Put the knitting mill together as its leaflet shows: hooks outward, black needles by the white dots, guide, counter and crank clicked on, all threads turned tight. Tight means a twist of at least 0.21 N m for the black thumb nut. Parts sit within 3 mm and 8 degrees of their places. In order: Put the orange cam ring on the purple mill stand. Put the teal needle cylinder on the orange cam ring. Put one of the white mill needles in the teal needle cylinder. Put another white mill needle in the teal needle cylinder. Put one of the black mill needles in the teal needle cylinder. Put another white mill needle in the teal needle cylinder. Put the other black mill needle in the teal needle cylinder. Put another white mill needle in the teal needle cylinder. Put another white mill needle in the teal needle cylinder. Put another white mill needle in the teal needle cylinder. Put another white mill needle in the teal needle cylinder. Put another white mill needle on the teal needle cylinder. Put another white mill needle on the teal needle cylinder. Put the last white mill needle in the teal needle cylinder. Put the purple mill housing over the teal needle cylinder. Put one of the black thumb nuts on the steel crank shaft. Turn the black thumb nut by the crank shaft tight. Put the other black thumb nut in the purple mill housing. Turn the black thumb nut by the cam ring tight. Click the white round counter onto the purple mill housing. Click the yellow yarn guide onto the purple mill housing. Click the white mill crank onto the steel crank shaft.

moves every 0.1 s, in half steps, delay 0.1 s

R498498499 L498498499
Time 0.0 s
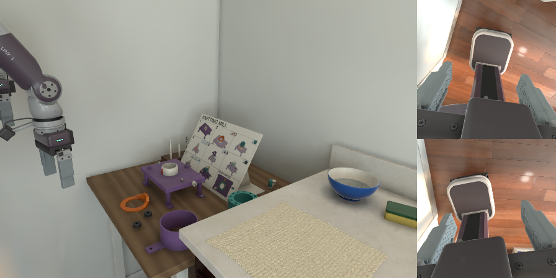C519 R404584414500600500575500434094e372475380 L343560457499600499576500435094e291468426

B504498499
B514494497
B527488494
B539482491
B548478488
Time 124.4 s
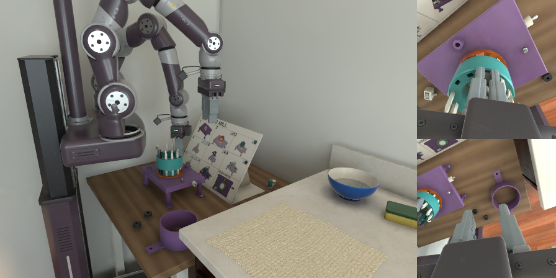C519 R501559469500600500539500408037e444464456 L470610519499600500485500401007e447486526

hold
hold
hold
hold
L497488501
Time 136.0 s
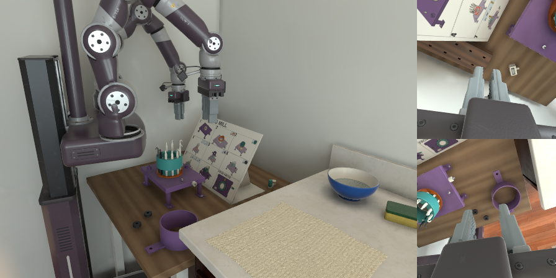C519 R501559469500600500539500408037e444464456 L465587577501600499447499415012e428472557

L518506582502400501500
L521512576502398501500
L524518571502398501500
L527528569502398501500
L530538563503400499500
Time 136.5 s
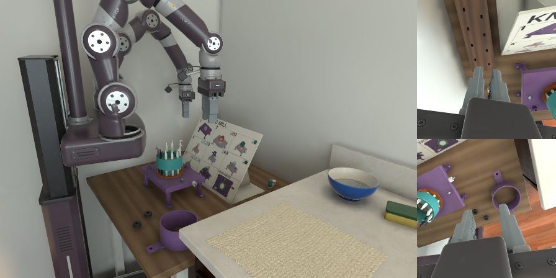C519 R501559469500600500539500408037e444464456 L471590598500600499538499407012e434479569

L534546556503400499500
L537552551501400498500
L537556551501398498500
L537556551503400499500
L537558549503398499500
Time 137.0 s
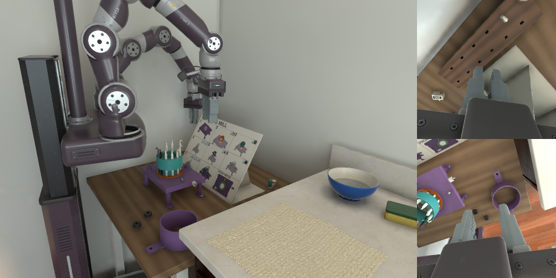C519 R501559469500600500539500408037e444464456 L480604613499600499597501476012e444493581

L538558547501400498500
L536552544502408496500
L528542537504424497500
L518528525501448498500
L508514511501476498500
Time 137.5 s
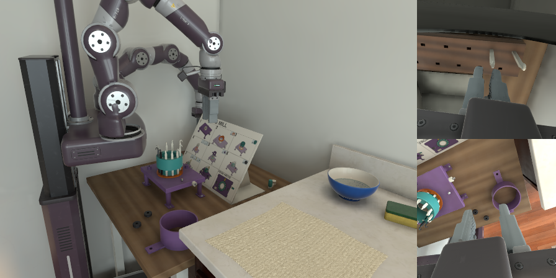C519 R501559469500600500539500408037e444464456 L489617625499600499584501554012e451511589

hold
hold
L499498497
hold
L500500500500500500505
L500510500
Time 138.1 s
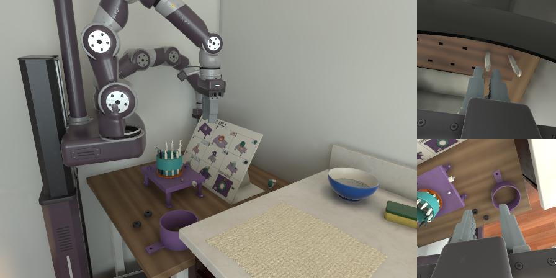C519 R501559469500600500539500408037e444464456 L490618625500600500581501559012e452514590

L501522498501500498500
L501532498
L500536500
L500534500
L500526500
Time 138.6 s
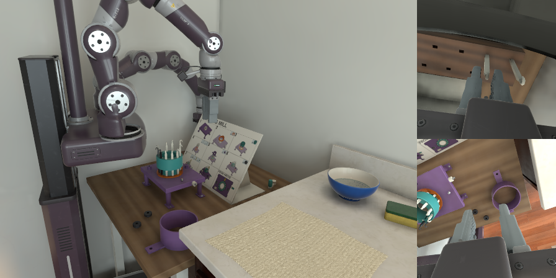C519 R501559469500600500539500408037e444464456 L490625626500600500581500559017e453520591

L499512497
L499502497
hold
L498498499
L498498499500500500483
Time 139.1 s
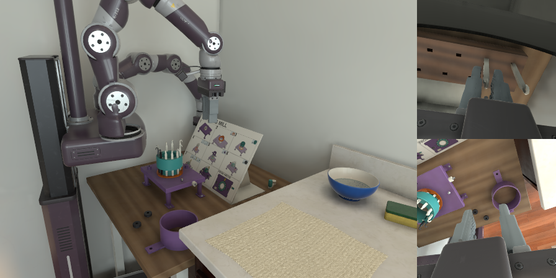C519 R501559469500600500539500408037e444464456 L491629625500600500581500559017e454523592

hold
hold
hold
L498494499
L498476499
L497454496502502501500
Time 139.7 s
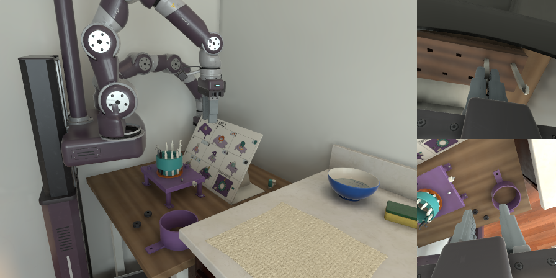C519 R501559469499600500539500408037e444464456 L491629626500600500581500559007e454522592

L489434487502506501500
L477422474500512500500
L461420454498524499500
L445422437499534502500
L439424427498538504500
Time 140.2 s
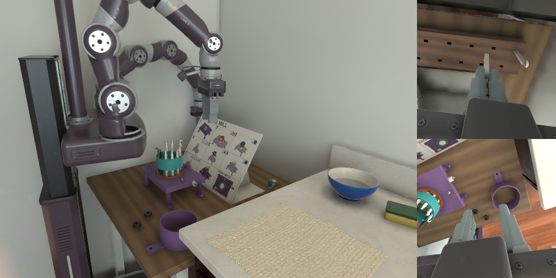C519 R501559469499600500539500408037e444464456 L486612621501600501587499550007e449505587

L437428422498540504500
L442436413498542504500
L449444403498544504500
Re500502500 L463456395496544503500e470440437
L475470385496542503500
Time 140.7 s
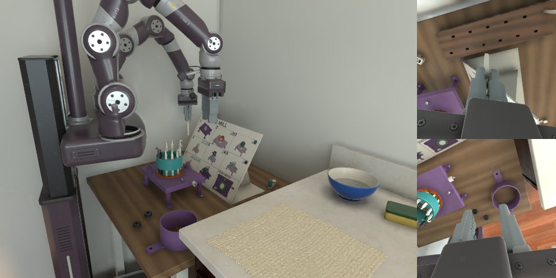C519 R501559469499600500539500408037e444464456 L471594599501600501599499514007e436482571

L484480381496542503500
L490486377497542501500
L493488376497542501500
L494490375497542501500
L493490376497540501500
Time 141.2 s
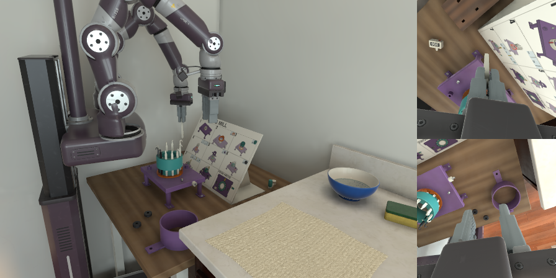C519 R501559469499600500539500408037e444464456 L468588568500600501597500475007e431472553

L495490377497540501500
L494492382496540500500
L492496390495536502500
L494504418496528500500
L496512448497518501500
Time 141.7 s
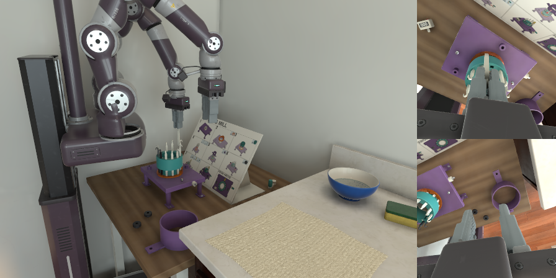C519 R501559469499600500539500408037e444464456 L466586536500600501582501443007e429470538

L498510474497508501500
hold
hold
hold
hold
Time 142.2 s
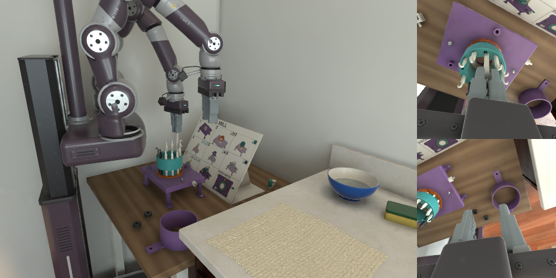C519 R501559469499600500539500408037e444464456 L466588529499600500577501436007e430471535

hold
L497502501
L498510504500498500500
L498522504
L499536502498498499500
L497548501
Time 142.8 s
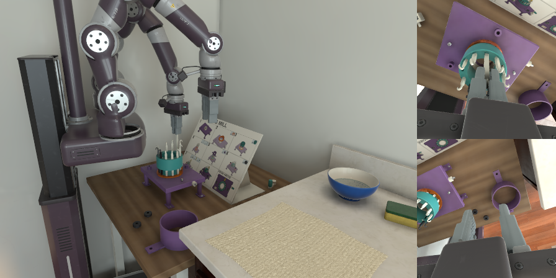C519 R501559469500600500539500408037e444464456 L466591530499600500578501437007e432472535

L497552501
L500542500
L498528499
L497512501
L497502501500500500500
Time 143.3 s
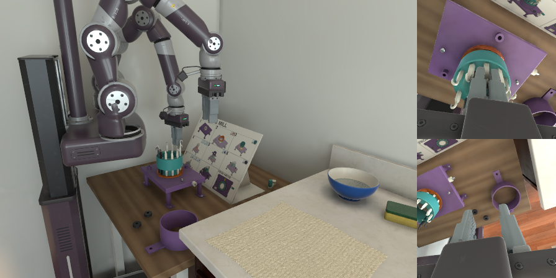C519 R501559469500600500539500408037e444464456 L466602530499600500578500437007e441480534

hold
hold
hold
L498498499500500500510
L498498499500500500505
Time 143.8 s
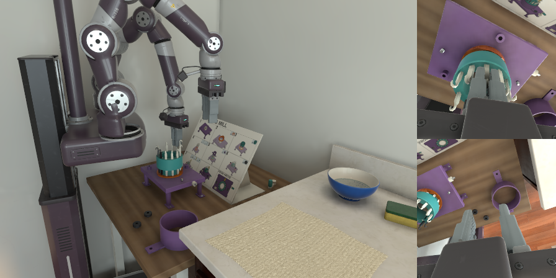C519 R501559469499600500539500408037e444464456 L466603530499600500578500437007e441480534

hold
hold
L499496502
L498478504
L498458508500498500500
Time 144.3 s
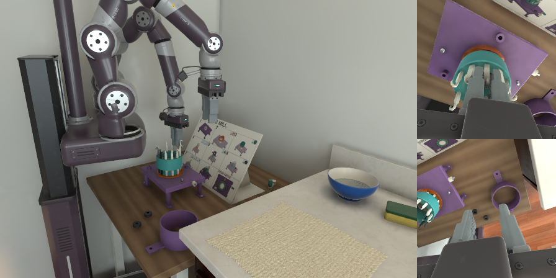C519 R501559469499600500539500408037e444464456 L466603530499600500578501437012e441480534

L493448530500490500500
L491448556500484500500
L487460588500474500500
L488472613500466500500
L491480624502464501500
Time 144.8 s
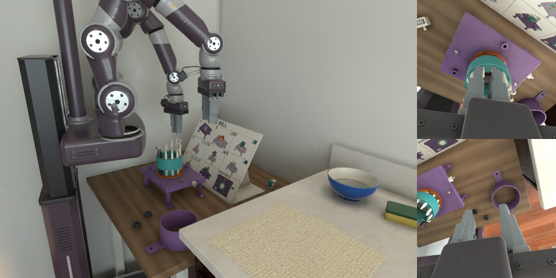C519 R501559469499600500539500408037e444464456 L465591541500600499585499447012e431472541

L496484627503462499500
L508488626504462500500
L517490626504462502500
L527494625504462500500
L533500621504462500500
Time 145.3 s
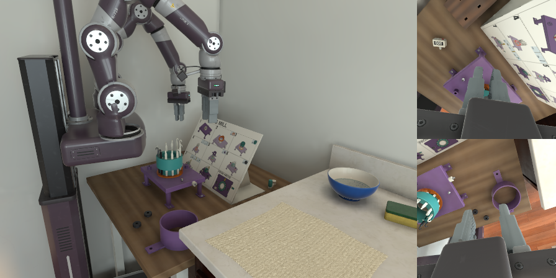C519 R500559469500600500539500408037e444464456 L466587574501600498598499479012e429472557

L540506618503462499500
L545516616503460499500
L551532608503460499500
L557550598503460499500
L562564584504462497500
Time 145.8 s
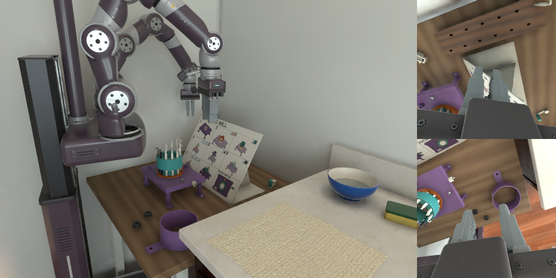C519 R501559469500600500539500408037e444464456 L477590605501600498599499515012e439483575

L564576576504462497500
L564580572504462497500
L562580567504462497500
L553570557504468497500
L542556545504476497500
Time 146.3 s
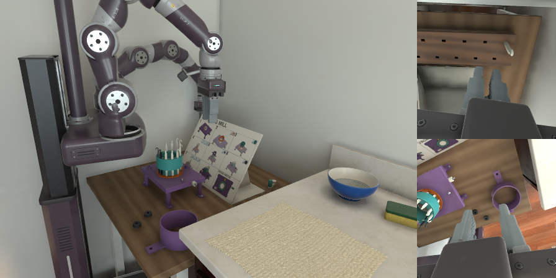C519 R501559469500600500539500408037e444464456 L494610626501600499587500549012e452511589

L524532524504486497500
L508510506
hold
hold
L501512498501500498505
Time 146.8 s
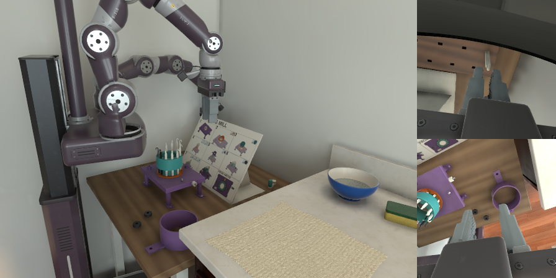C519 R500559469500600500539500408037e444464456 L500618633501600501581498558012e455523592

L502526501
L502534501
L500536500
L499532497
L499526497
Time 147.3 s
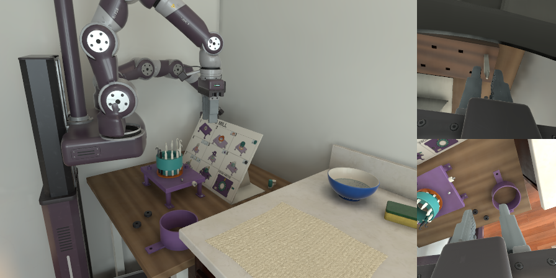C519 R501559469499600500539500408037e444464456 L501625633502600501581498558017e456529593

L499514497
hold
hold
L498496499501498498483
hold
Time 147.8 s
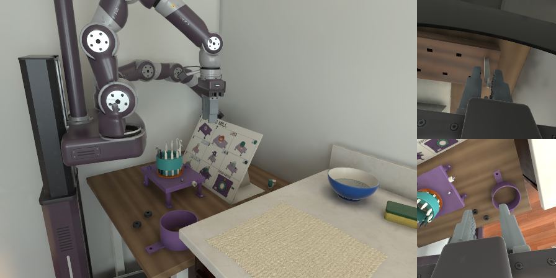C519 R501559469500600500539500408037e444464456 L501629633502600501581498558017e456533593

L498498499500500500500
hold
L498494499
L498474499
L497452496
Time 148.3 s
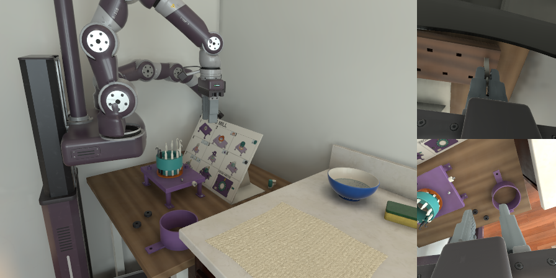C519 R501559469499600500539500408037e444464456 L501628633502600501581498559007e456532593

L488428489502496501500
L478410477499490502500
L463400463497484501500
L451398452497480501500
L444396443496476503500
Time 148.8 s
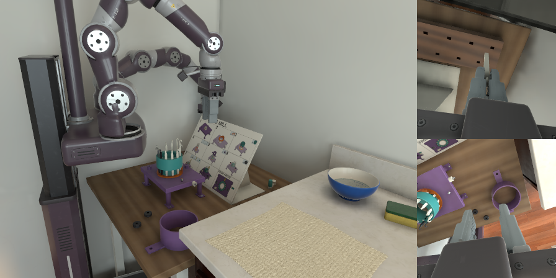C519 R501559469499600500539500408037e444464456 L496609629503600502577497564007e452511589

L441396440495474504500
L441396440495474504500
L442400442496476503500
L447414450496478503500
L458434460496482503500
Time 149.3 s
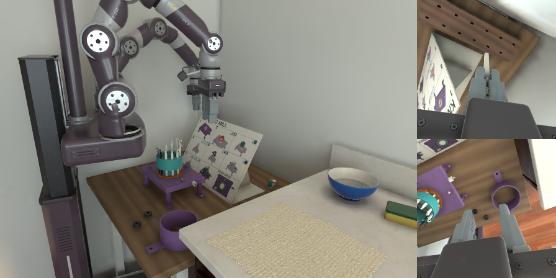C519 R501559469499600500539500408037e444464456 L482582614502600501560498580007e438483576

L476462476
L491486491
hold
hold
hold
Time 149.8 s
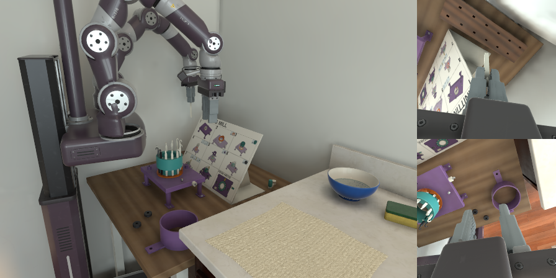C519 R501559469499600500539500408037e444464456 L477573609501600500554500584007e432476571

B496496499
B488490496
B479482494
B471475492
B464469490
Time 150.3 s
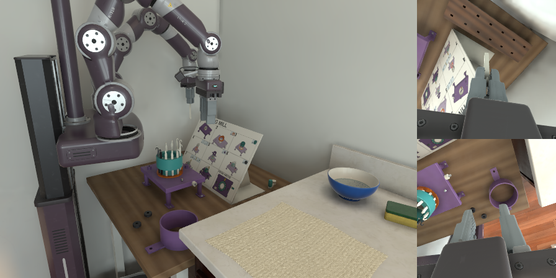C519 R498559464499600500538500407037e440464450 L475574604501600499555500584007e430476565

L497496492502500501500 B458465487
L499498497 B454461486
B451459486
B450458486
B450458485
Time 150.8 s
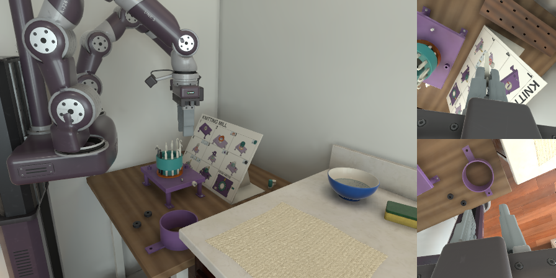C519 R482559431499600500533500406037e424464421 L466573572500600500559500581007e420476537

B451458485
B455462487
B460466489
B466471490
B473477492
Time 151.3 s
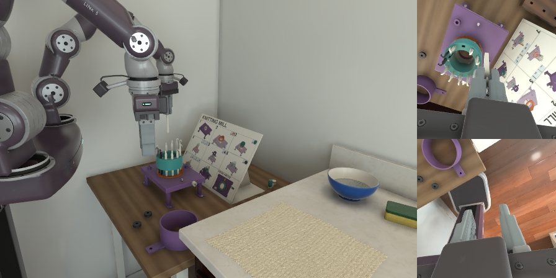C519 R463559397500600500529501404037e406464391 L454572539500600501563499578007e407476507

B481484494
B490492497
hold
hold
hold
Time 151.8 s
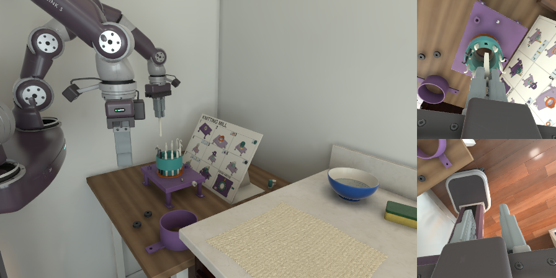C519 R456559386500600500527500404037e398464381 L450572528501600501564499577007e402476496

hold
hold
hold
hold
hold
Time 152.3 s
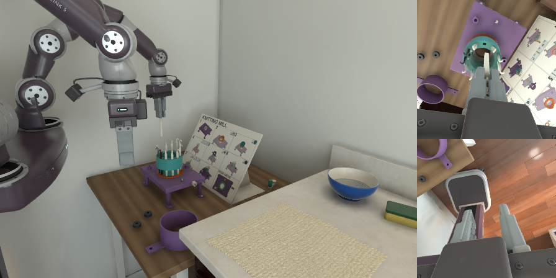C519 R456559387500600500527500404037e399464381 L450573529500600500564499577007e402476496

L499532497
L497564494
L497570494
L497560496
L496534498
